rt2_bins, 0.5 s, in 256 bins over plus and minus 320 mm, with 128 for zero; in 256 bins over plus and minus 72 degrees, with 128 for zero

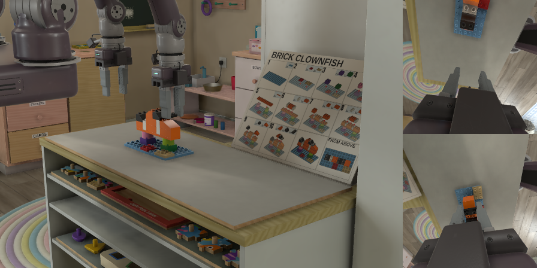R 445 -77 126, 0 -1 -100, -100 -3 0, 31. L 417 166 153, 0 0 -100, -100 -3 0, 46. Base. Camera -455 -1345 472, 60 76 -25, 79 -62 -1

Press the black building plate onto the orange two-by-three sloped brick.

0 129 135 128 128 128 128 198 128 128 128 128 128 128 129 128 128 128
